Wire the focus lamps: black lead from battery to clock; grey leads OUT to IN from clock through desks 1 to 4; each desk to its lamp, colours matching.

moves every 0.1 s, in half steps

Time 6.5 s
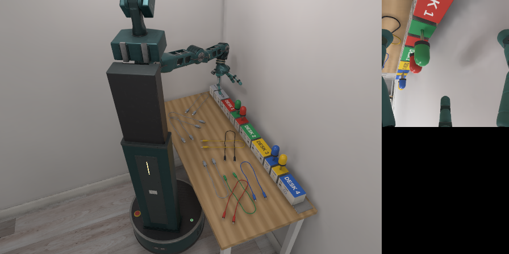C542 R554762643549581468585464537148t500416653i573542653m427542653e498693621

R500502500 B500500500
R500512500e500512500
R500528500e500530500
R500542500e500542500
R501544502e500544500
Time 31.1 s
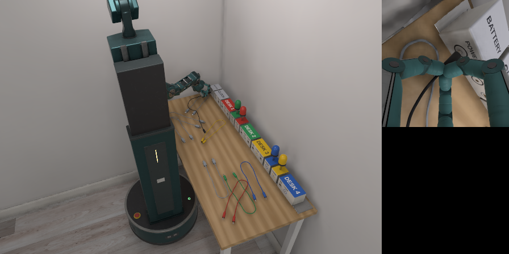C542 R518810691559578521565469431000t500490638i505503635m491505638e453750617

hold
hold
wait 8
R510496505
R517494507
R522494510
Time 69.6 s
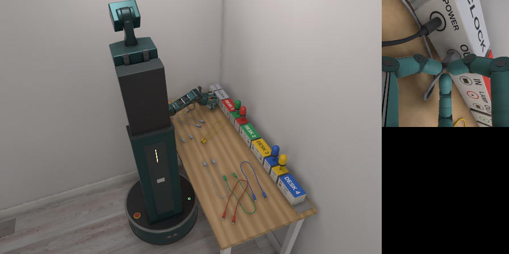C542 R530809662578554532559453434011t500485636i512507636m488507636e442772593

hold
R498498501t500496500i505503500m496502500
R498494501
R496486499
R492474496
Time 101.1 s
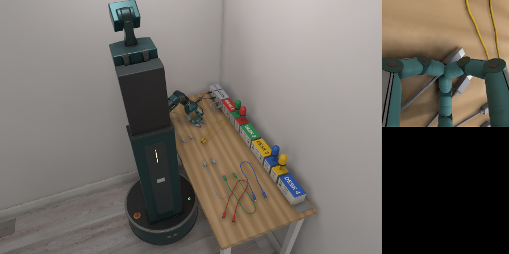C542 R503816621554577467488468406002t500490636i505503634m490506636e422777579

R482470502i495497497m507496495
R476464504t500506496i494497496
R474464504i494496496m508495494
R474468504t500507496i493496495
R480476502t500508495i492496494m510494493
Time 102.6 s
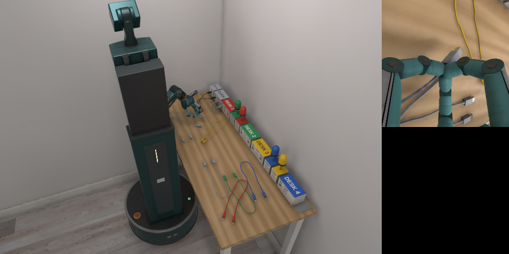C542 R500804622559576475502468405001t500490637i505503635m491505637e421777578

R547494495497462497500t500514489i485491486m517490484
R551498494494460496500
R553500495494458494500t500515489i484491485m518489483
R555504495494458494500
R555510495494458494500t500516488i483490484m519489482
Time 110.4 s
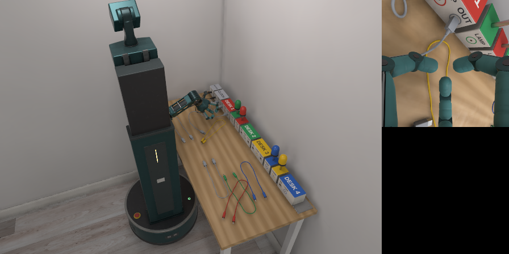C542 R525800618569572501538465414024t500480636i518510636m483510636e435775583

R426496465508548512500
R423500464506548513500
R425502463506550511500
R426502461503550510500
R426504461503550510500
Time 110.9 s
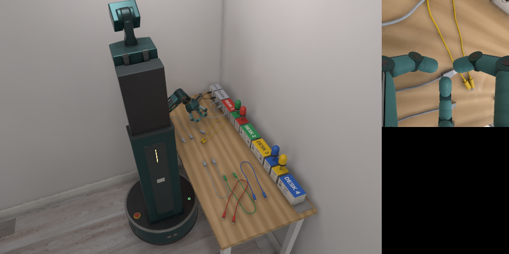C542 R505801608557579477500472404024t500480636i518510636m483510636e420777577

R436506464503548510500
R448508469501544508500
R464510474498536507500
R479510480499528504500
R489508487499518503500
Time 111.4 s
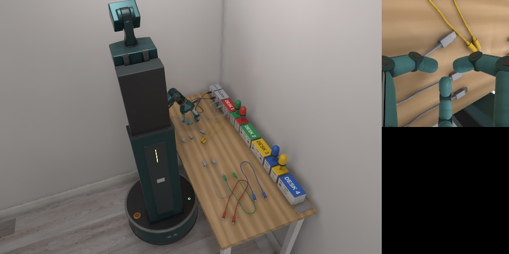C542 R495803600542582461470472409024t500480636i518510636m483510636e414776574

hold
R500502500500502500500
hold
R500500500
R507504496
R518512492497500499500
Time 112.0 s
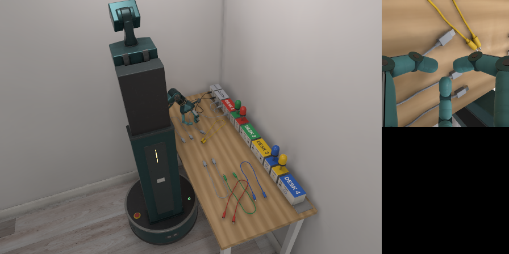C542 R495803600541582460469472409024t500480636i518510636m483510636e414776574

R530522488494502496500
R537534486491502492500
R536542486493502492500
R528544489
R517538493
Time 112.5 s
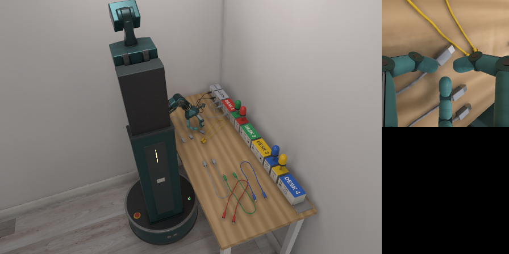C542 R503812596544578455466468411024t500480636i518510636m483510636e415776575

R510530497499500498500
R504522499
R500516500
R500508500
Rm499501501
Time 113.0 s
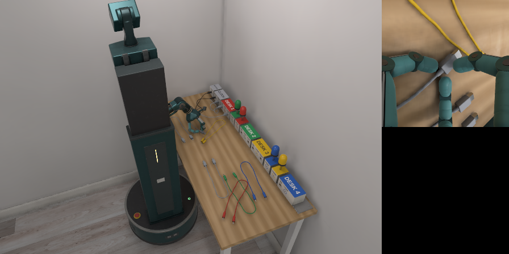C542 R504817596545577455466468412023t500480636i518510636m483510635e415776575

Rt500505500i496498500m503498501
hold
Rt500505500i496498500
Rt500504500i496498500m503498501
Rt500504500i496498500m503498501
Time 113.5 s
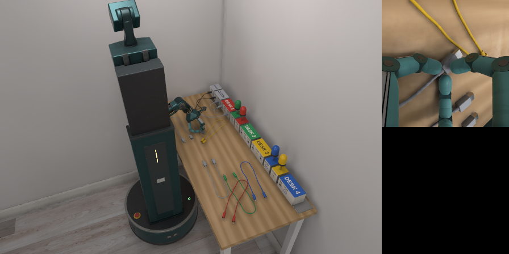C542 R504817596544577455466468412014t500486636i514508636m486508636e415776575

Rt500504500i496498500m503498501
Rt500504500i496497500m504498500
Rt500504500i496498500m504498500
Rt500499500i496497500m499500500
Rt500507494i490494492m510494492
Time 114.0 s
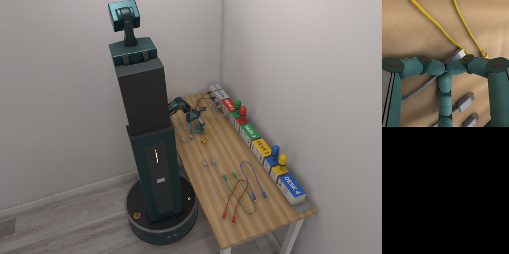C542 R504817596545577455466468412006t500489637i510506637m489506637e415776575

Rt500515486i481489480m520488480
R500506500t500515488i482490482
Rt500515488i484491485
Rm520489481
R499502503t500516488i483490484
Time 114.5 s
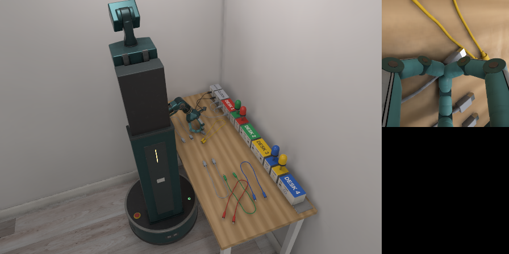C542 R504817596545577455466468412001t500490636i505503634m491505636e415776575

R496500506t500517487i483490483m521488480
R489496512t500517486i482490482m522487478
R482494516t500518485i481489481
R480490521i481489480m523487476
R479484519t500516488i484490485m520488481
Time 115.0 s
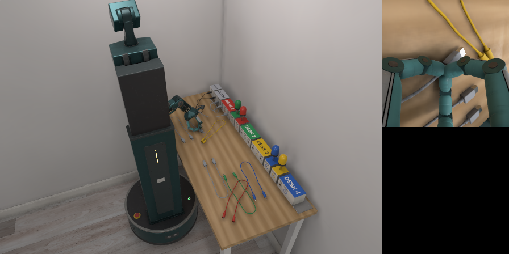C542 R501816600545577455466468412001t500491636i505503634m491505637e415776574

R483476518i483490484
R487468513
R492464509t500517487m521488480
R496464506
R499474503
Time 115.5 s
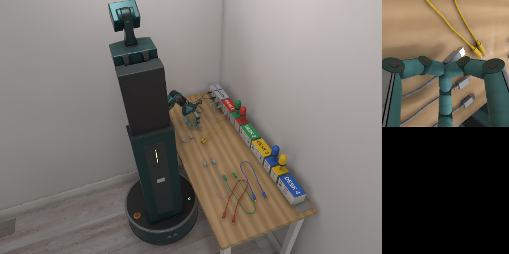C542 R498807602545577455466469411001t500491637i505503635m491505637e416776574

R500486500
hold
hold
hold
R502496499500494500500
R506492498498486501500
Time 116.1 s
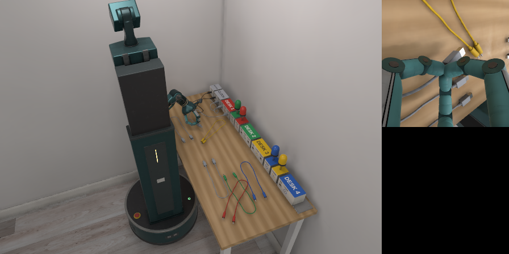C542 R498806602546577456467469411001t500491637i505503635m491505637e416776574

R512488492498480501500
R517488488498476501500
R523488486499470503500
R529492484498466501500
R536492482497462499500
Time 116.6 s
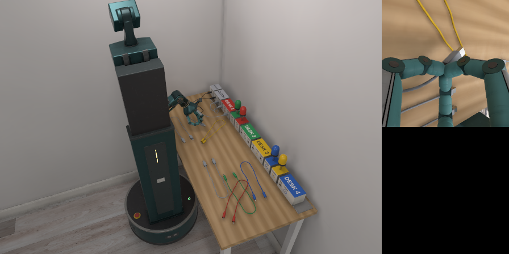C542 R504803600554577467489467406001t500491637i505503635m491505637e415776575

R536496480497464499500
R534496483497468499500
R531498486497472499500
R526500489497476499500
R520500491497482499500
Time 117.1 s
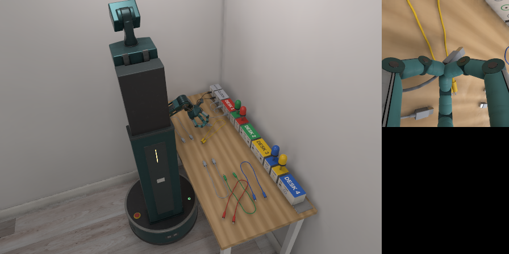C542 R512803596562576481515465408001t500491637i505503635m491505637e419777577

hold
R504500499500498500500
hold
R500500500
B499500500
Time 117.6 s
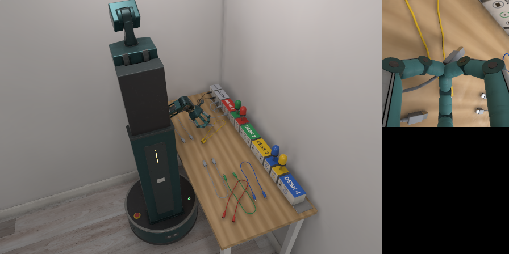C542 R514803595563576484519465408001t500491637i505503635m491505637e420777578

B490500500
B475500500
B462500500
B459500500
B466500500
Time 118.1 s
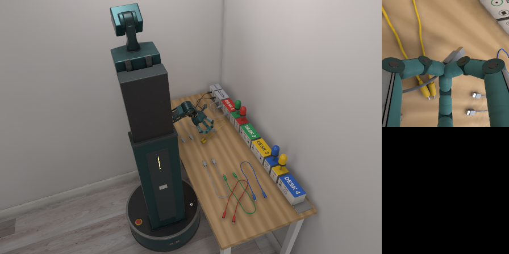C542 R519803581563576484519465408001t500491637i505503635m491505637e424777565

B482500500
hold
hold
hold
hold
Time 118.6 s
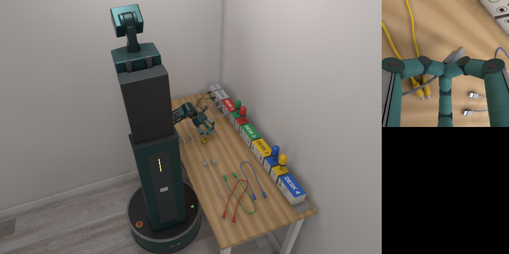C542 R519803580563576483519464408001t500491637i505503635m491505637e426777561

hold
hold
hold
hold
hold
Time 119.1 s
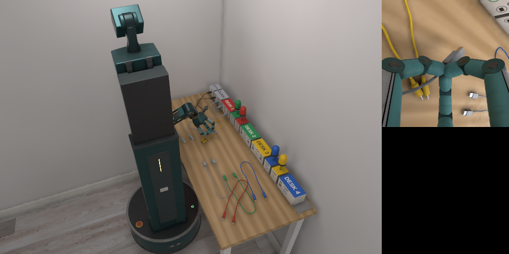C542 R519803579563576483519464408001t500491637i505503635m491505637e426777561

hold
R509500495500494500500
R517500494499488498500
R529500493499480498500
R539502490497474499500
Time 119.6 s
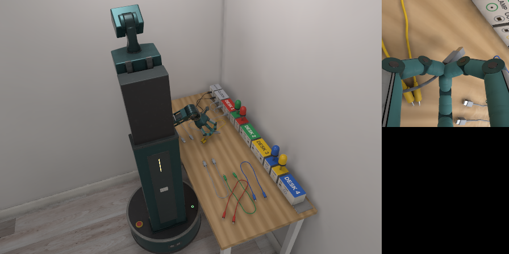C542 R524803578565575490528464411001t500491637i505503635m491505637e429777561

R550504486497466497500
R558510485497462497500
R563516486496460495500
R564520490496460495500
R556520492496464495500
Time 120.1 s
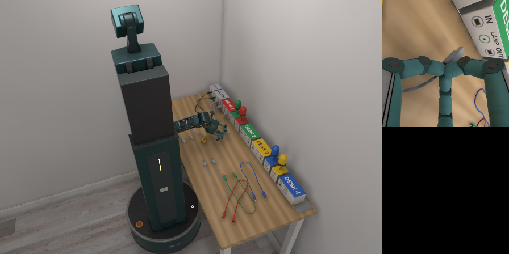C542 R539806575568572511555460426001t500491637i505503635m491505637e444775560

R547518495496470495500t500518485i481489481m522487477
R535516497496478495500t500517486i483490482m521488479
R525512500497484497500
R513506500
R504500501
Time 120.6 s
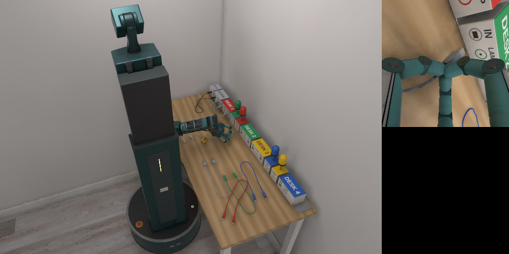C542 R546810575568571520564457437001t500491637i505503635m491505637e454772559

hold
hold
R512500505500498500500
R524502509
R533500512
R534500514
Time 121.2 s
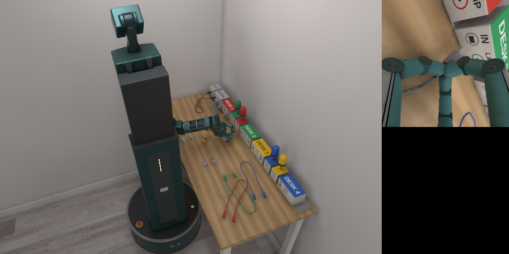C542 R551810577567571520565457437001t500491637i505503635m491505637e458771559

R530498514
R522500510
R516500505
R516500503
R514500504
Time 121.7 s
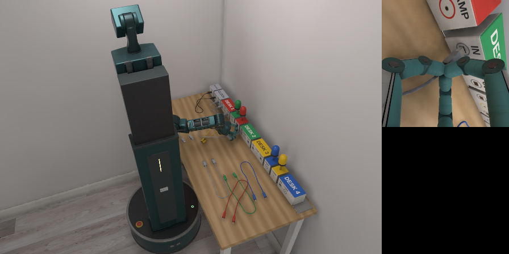C542 R557810579567571520565457437001t500491637i505503635m491505637e464768559

R510500505
R508498504
Rt500519484i480489479m523487475
Rt500521482i478488476m525485472
Rt500523480i477486473m527484469
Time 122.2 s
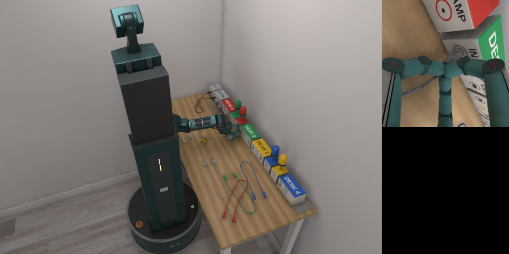C542 R558810580567571520565457437000t500491637i505503635m491505637e465767560

hold
R509498503
R517496507
R521494508
R525492511
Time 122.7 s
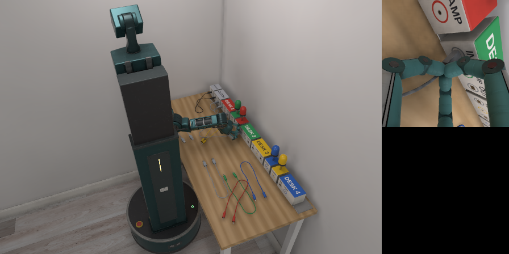C542 R559809580567572520565457437000t500491637i505503635m491505637e467767560

R526492510
R531488511
hold
hold
R524492509
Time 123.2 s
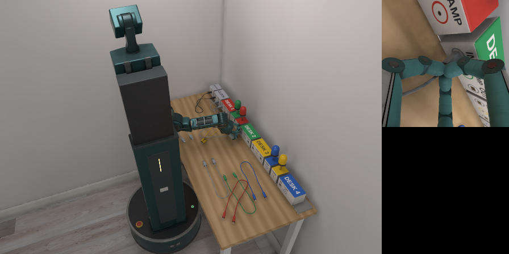C542 R559810580566573520565458437001t500491637i505503635m491505637e468766560

R516494505
R508498504
R503500501
R500500500
hold
hold
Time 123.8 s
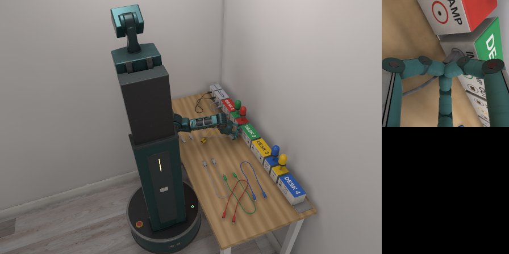C542 R559810580567571520565457437000t500491637i505503635m491505638e466767560

Rt500521481i478487475m526485471
Rt500516486i484490483m520488479
Rt500504495i496498495m508496492
Rt500496499i507504501m497501498
Rt500494500i508505502m496502499
Rt500494500i508504502m495503499
hold
Rt500499500m499501500
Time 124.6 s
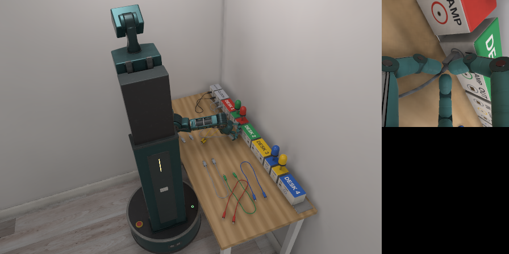C542 R560810580567571520565457437014t500484636i513507636m487508636e466767560

Rt500498500i503502500m498501501
R498496501t500495500i505503500m496502501
R497490499
R493480498t500497500
R489472497
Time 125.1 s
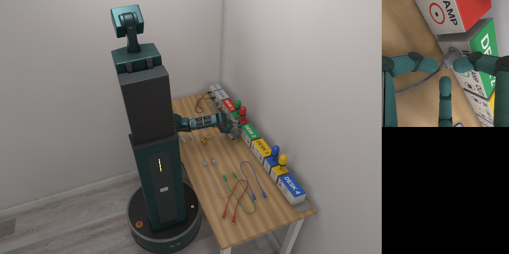C542 R559807580567571520565457437024t500480636i518510636m483510637e466767560

R481474500501510504500
R470480504504520505500
R454480508504530507500
R439480512504536507500
R427482515504542507500
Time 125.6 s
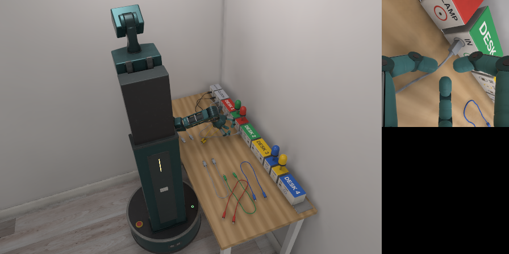C542 R547801581567574507550462422024t500479636i518510636m483510637e457771562

R420486520504544507500
R414490521504544507500
R412494520502544508500
R412496520502544508500
R412498520502544508500
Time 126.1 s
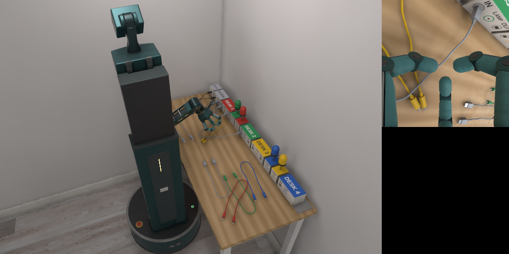C542 R525799586560578483518466408024t500479636i518510636m483510637e437776564

R411500518504544505500
R413502518503542503500
R415502517501540504500
R417504516502540506500
R418504514504540505500
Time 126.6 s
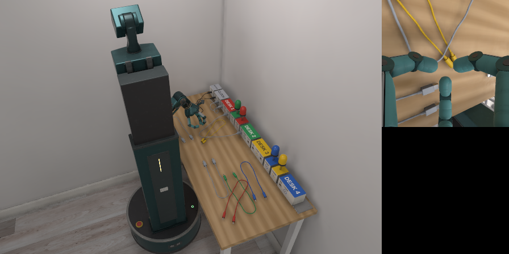C542 R502799590547581465484468407024t500479636i518510636m483510637e425777560

R420506513503540503500
R421506511503540501500
R425508509503540501500
R437510508504538499500
R449510504502536499500
